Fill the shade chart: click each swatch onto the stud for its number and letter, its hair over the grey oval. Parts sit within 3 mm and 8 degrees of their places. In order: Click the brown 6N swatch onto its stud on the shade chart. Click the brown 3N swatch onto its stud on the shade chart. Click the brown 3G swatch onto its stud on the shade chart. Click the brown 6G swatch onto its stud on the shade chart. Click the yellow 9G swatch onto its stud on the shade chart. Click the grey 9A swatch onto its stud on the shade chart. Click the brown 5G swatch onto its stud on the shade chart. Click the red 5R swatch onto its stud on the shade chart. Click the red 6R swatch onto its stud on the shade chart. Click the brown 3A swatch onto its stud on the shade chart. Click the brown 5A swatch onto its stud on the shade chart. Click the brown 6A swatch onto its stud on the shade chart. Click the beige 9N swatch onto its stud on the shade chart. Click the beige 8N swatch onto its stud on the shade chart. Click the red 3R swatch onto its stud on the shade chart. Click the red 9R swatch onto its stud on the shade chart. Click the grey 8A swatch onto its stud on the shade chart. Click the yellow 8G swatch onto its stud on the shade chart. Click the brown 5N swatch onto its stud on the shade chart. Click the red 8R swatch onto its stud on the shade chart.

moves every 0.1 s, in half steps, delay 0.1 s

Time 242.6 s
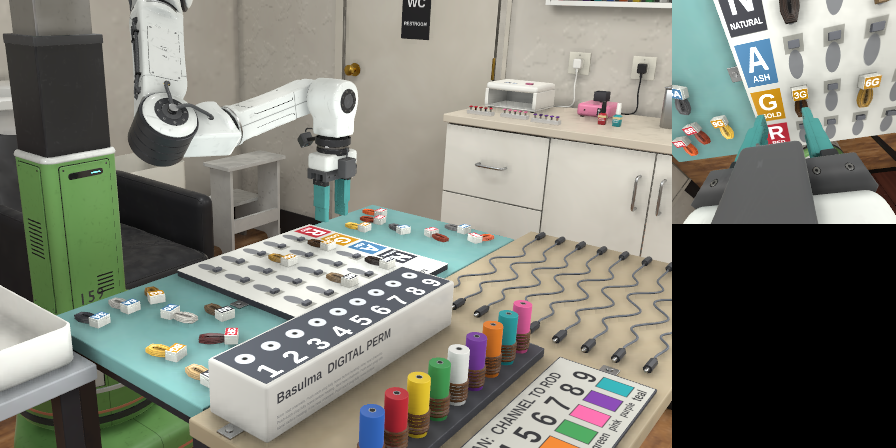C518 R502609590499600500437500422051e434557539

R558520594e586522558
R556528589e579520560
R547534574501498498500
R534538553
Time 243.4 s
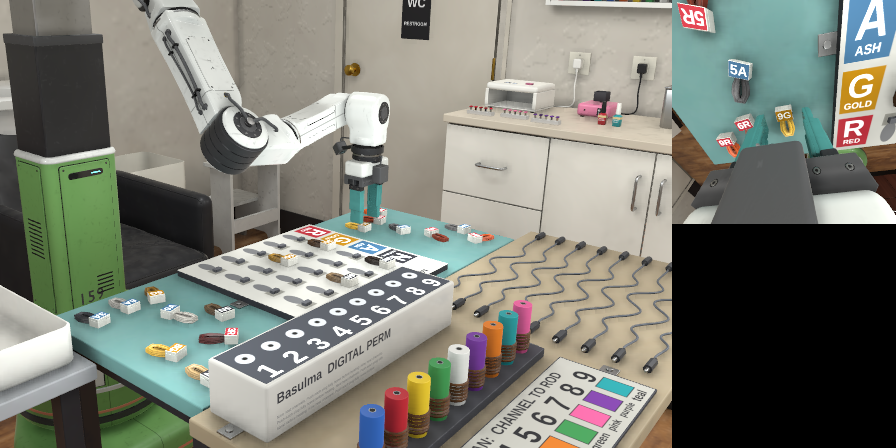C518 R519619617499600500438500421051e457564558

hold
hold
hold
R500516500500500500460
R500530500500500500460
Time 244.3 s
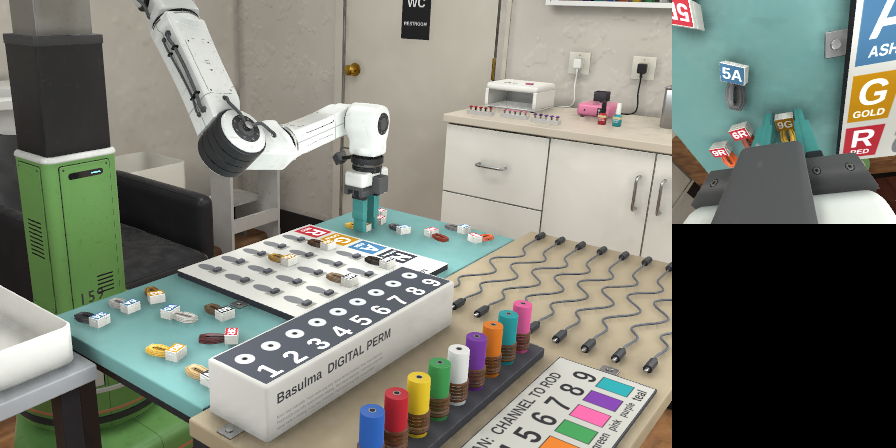C518 R519624617500600500438500421026e456566559

hold
hold
hold
R500476500e506490492
R497452497e506484485
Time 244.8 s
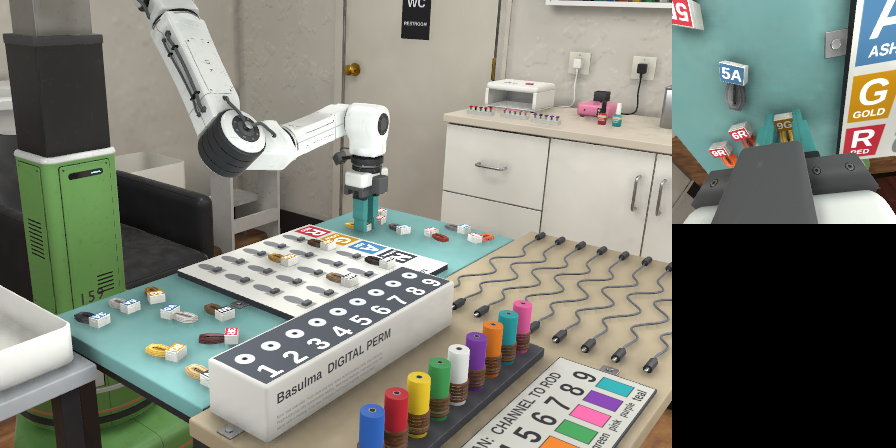C518 R519624617500600500438500421025e456566559

R486440481e494482473
R473442462
R459450439500500500500e460468440
R448464423e448454423
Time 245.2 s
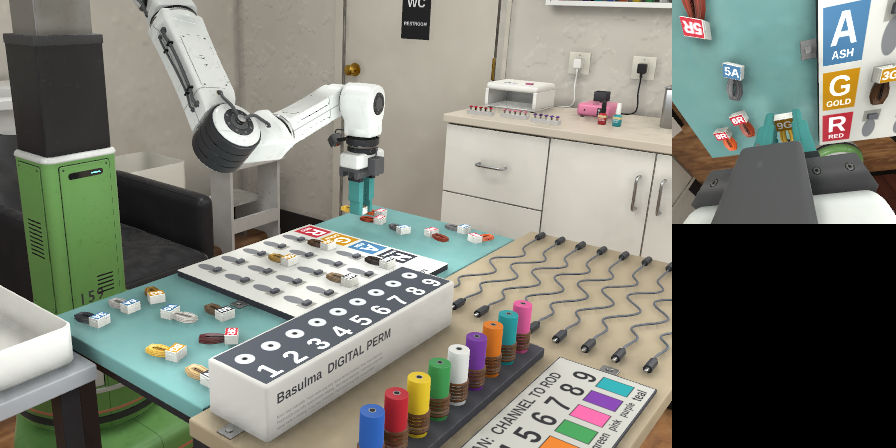C518 R516613613500600500438500421025e455563554

R441476414e431458427
R440486416e418470441
R440494416e412474452
R441498414499502502500e408472456
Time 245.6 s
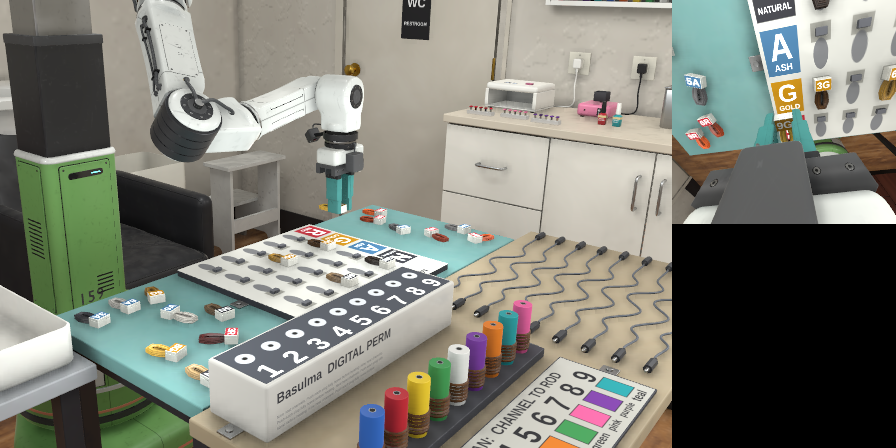C518 R503608594500600500438500421025e440555539

R441500414e407468463
R443500415e407468469
R443500415e404470476
R443500415e401478488
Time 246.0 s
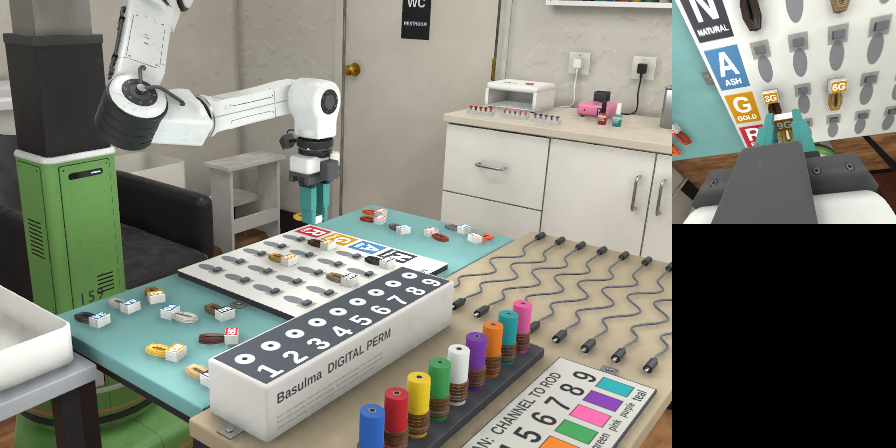C518 R491608576500600500438500422025e421548531

R441498414500502500500e403474493
R442500417e409466494
R441504414e416460497
R441510414e420462503
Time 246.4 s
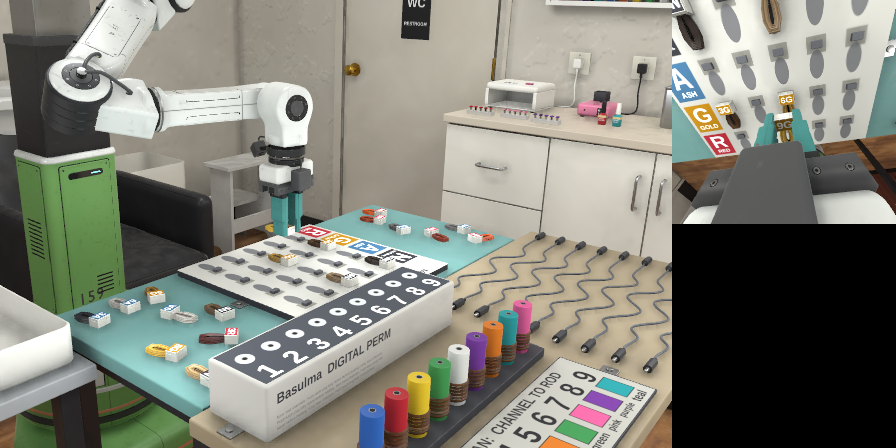C518 R480608560500600501437501422025e400542529

R441518414e427466508
R444526417497502501500e437474510
R455534433498502499500e454484511
R468536452e471496512
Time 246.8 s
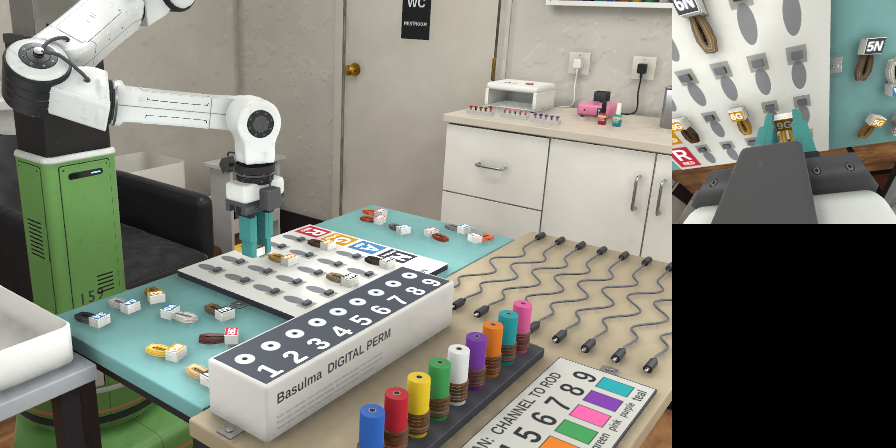C518 R467612541500600500436500423025e385535531

R483530473
R493520491
R498510499
hold
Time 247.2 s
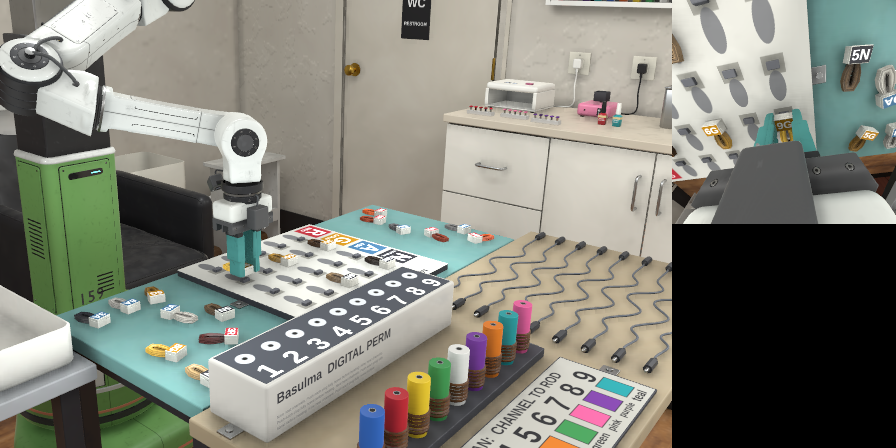C518 R464618536500600500436500423025e381535532

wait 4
R501500503
hold
hold
R500498500
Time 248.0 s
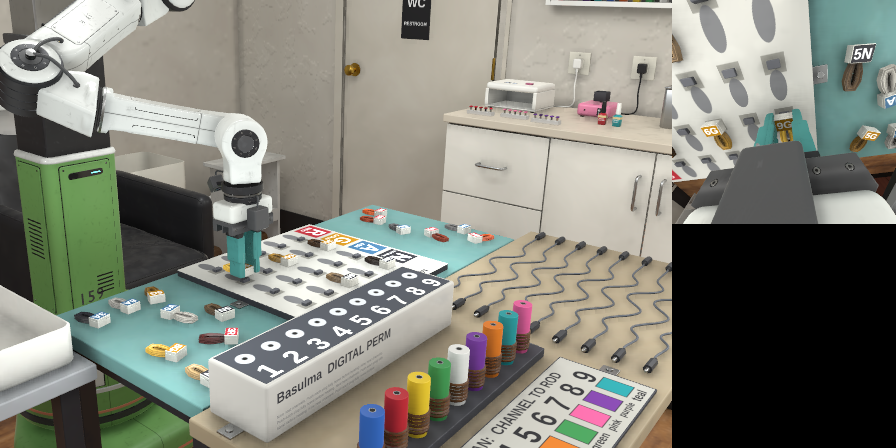C518 R464618536500600500436500423025e381536533

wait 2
R501506498
R501512498
R501512498
R501508498
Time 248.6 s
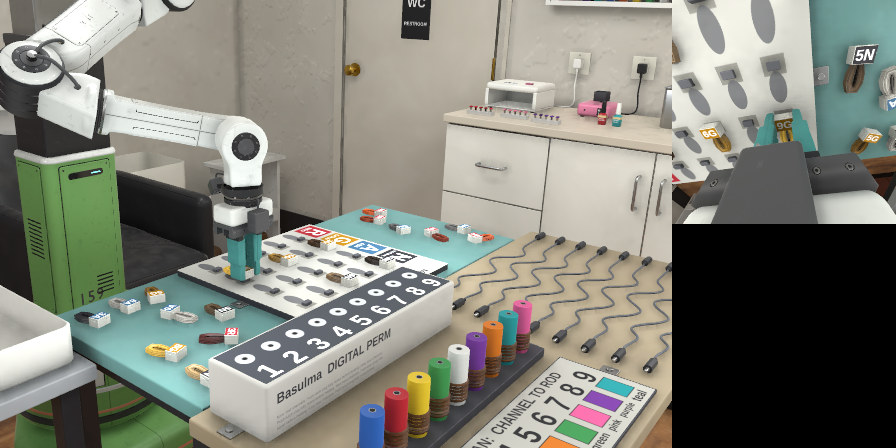C518 R464619536500600500436500423025e381536533

R502504501
R501502503
R499504502
R498504499500500500500
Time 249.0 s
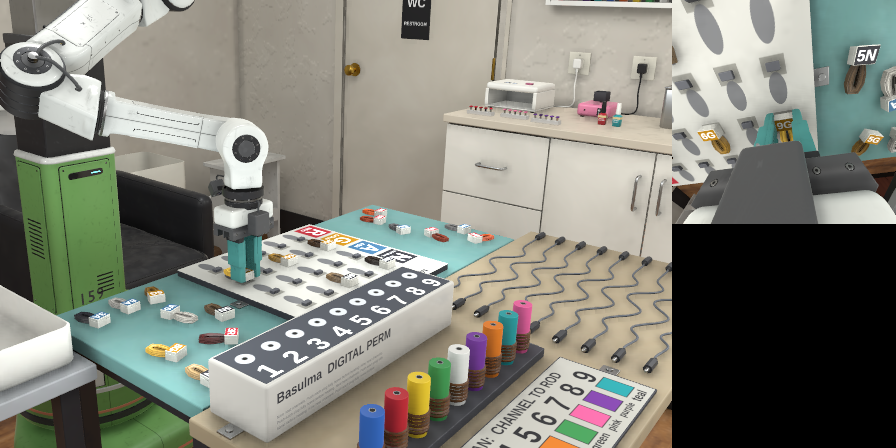C518 R464620536500600500436500423025e382537533

R500510500
R502514501
R502520501
R500528500
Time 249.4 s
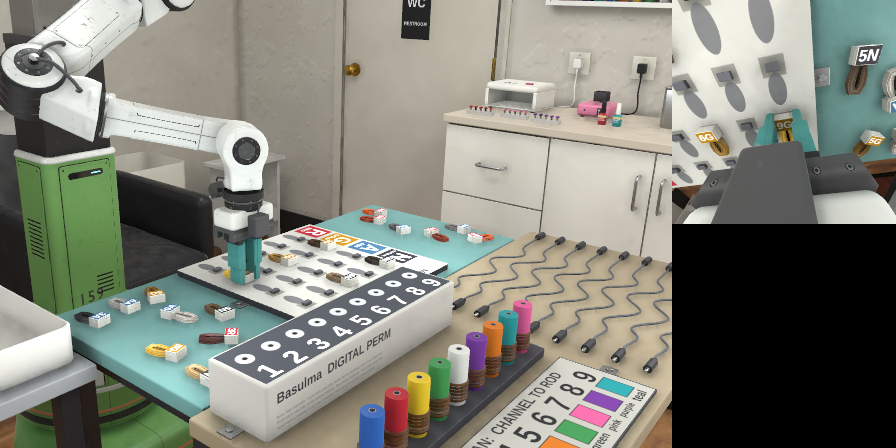C518 R464621536500600500436500423025e382537533

hold
R500524500
R500512500
R500500500
R500498500
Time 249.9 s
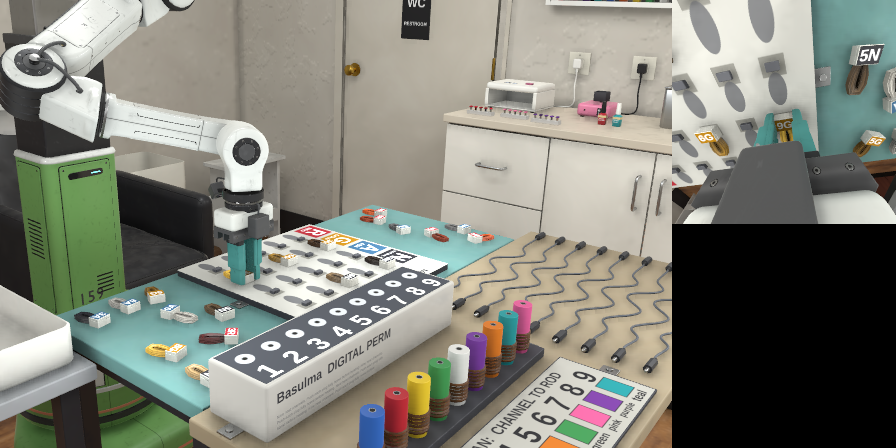C518 R464621536500600500436500423025e382538533

hold
hold
R502498501500500500512
hold
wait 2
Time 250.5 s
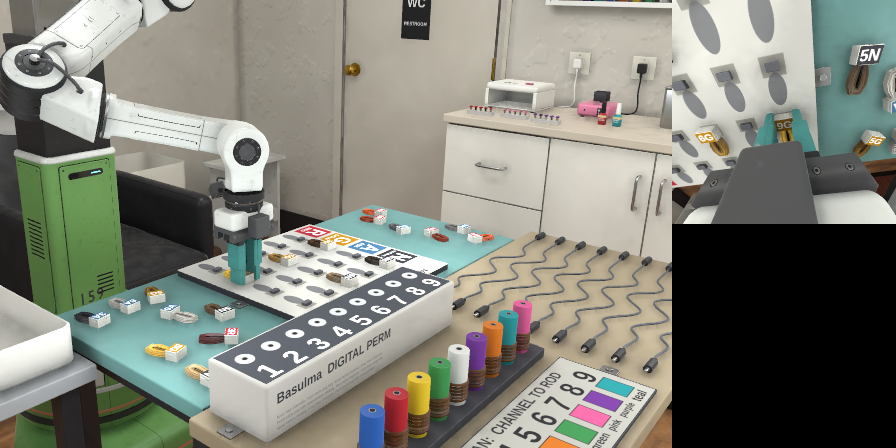C518 R464621536499600500436500423025e382538533

hold
hold
hold
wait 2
R498482499500500500514
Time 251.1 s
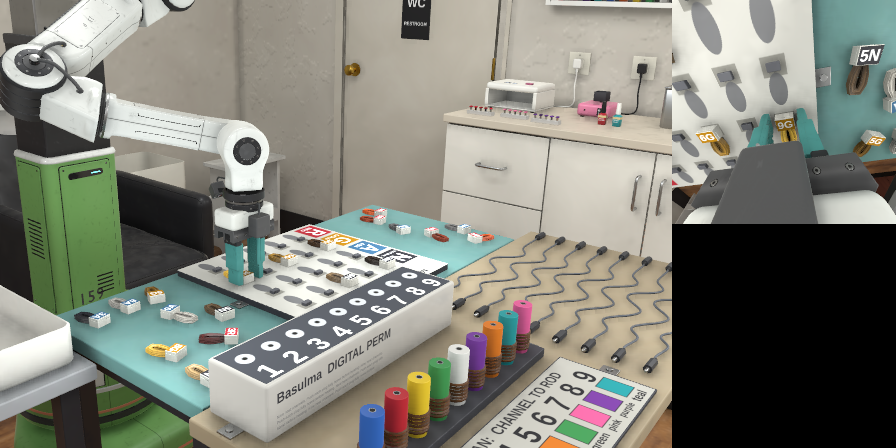C518 R464621536500600500436500423037e382538533

R495466496
R485458485500496500500
R473460471500494500500
R458464452500488500500
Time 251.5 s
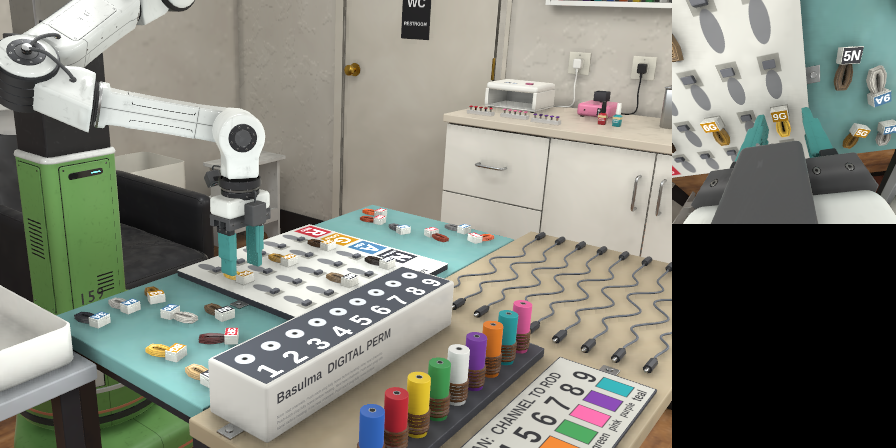C518 R462615534500600500438500422051e380534532

R446474438500484500500e454442500
R440488431500482500500e457446504
R438500430500482500500e465458507
R438514432500482500500e467468510
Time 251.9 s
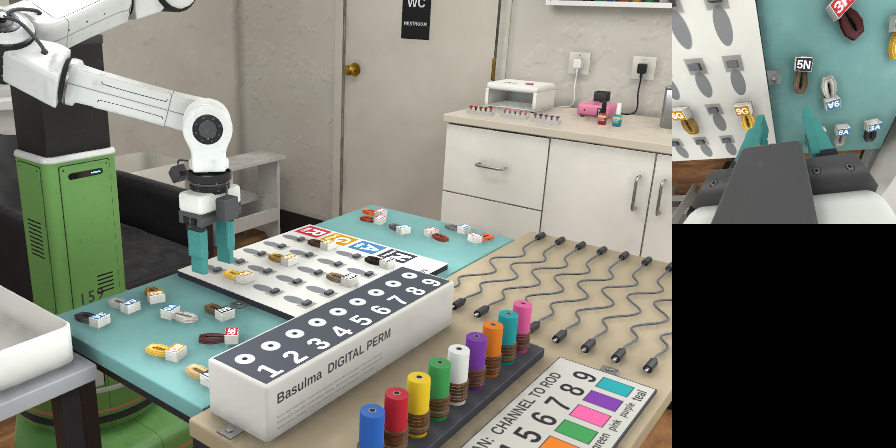C518 R451610521500600500447500415051e372523532

R440524436500484500500
R451532447500488500500
R464534461500492500500
R481528479
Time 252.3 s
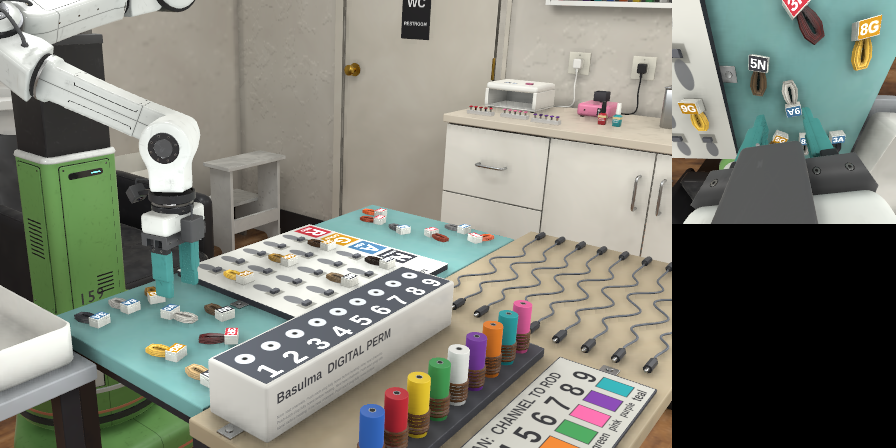C518 R439616508500600500456500410051e367519534

R494520493
hold
R500502500
hold
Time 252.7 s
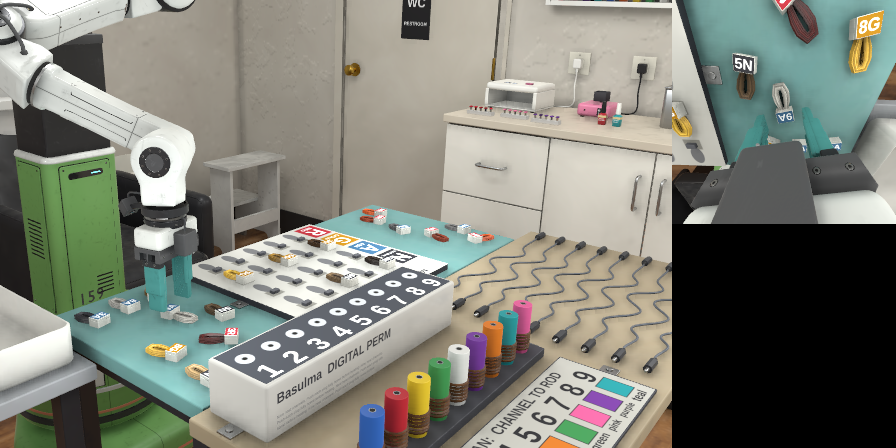C518 R438619507500600500457500410051e367521535

hold
R500500500500498500500
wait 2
R500516500500500500460
R497530501500500500460
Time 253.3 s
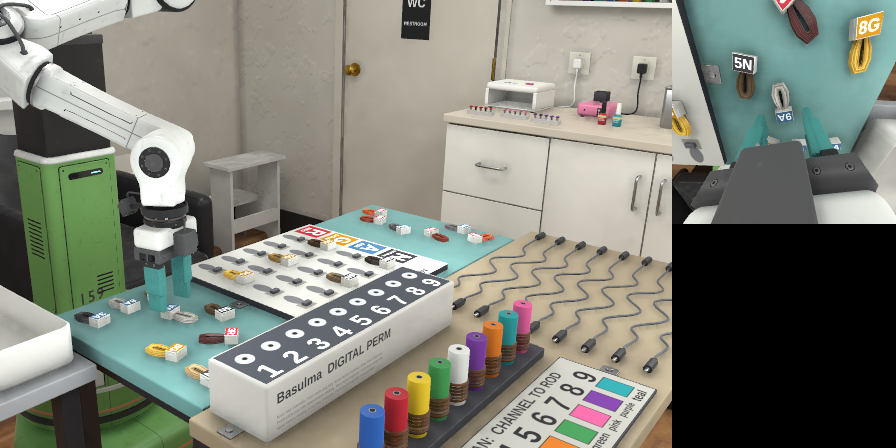C518 R438619507500600500457500410051e367521535

R499526502500500500460
R499514502
R500504500500500500460
R500500500500500500466
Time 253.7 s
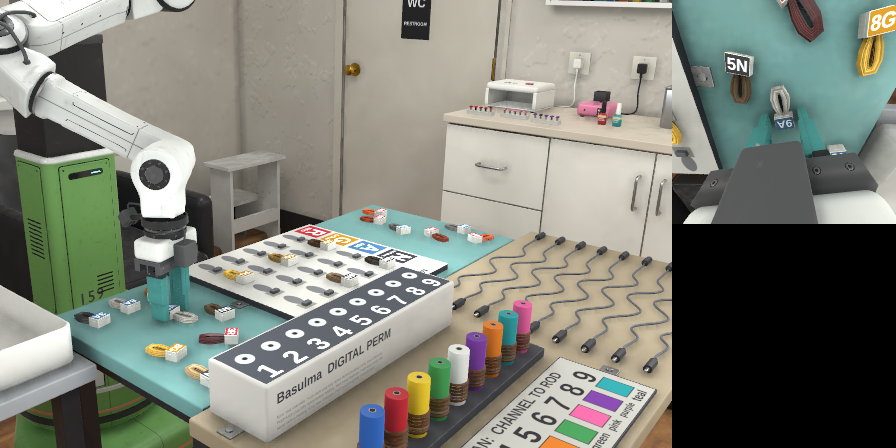C518 R438624507500600500457500410035e368525535

hold
R500500500
hold
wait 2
R500478500
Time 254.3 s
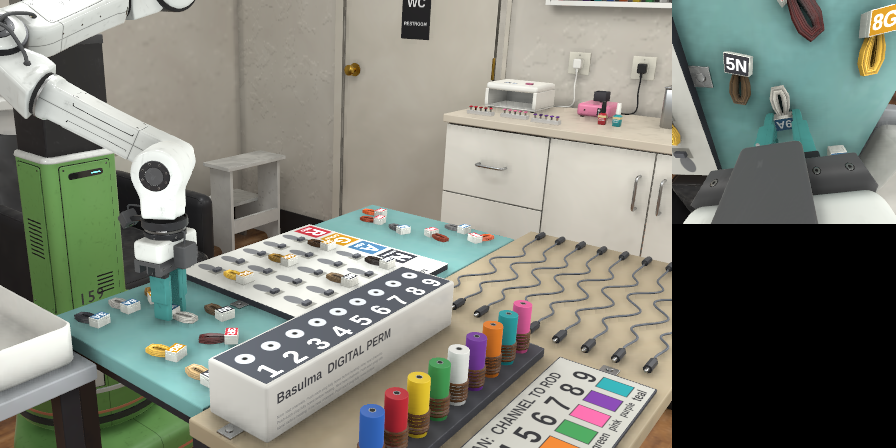C518 R438624507500600500457500410025e368525535

R502456501500496500500
R509446504500486500500
R518448510500472500500
R528456512500452500500e519452476
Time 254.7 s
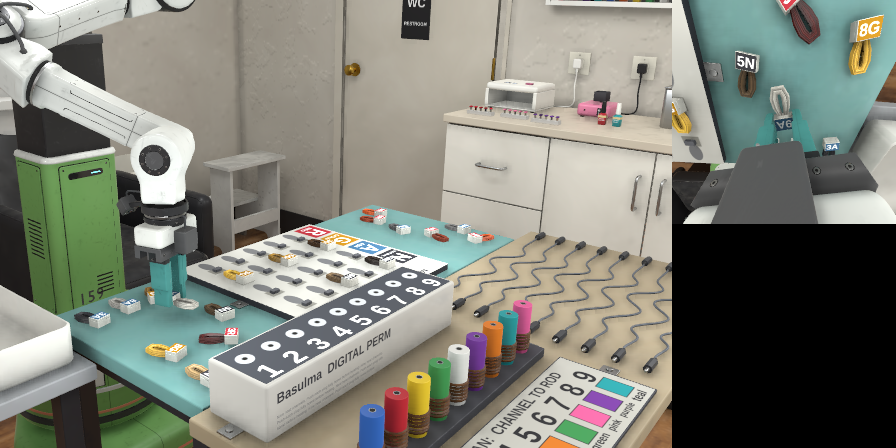C518 R438617507500600500461500408025e366520535

R532466516500432500500e530448469
R538478518500422500500e537458470
R538488518500420500500
R539494516500418500500
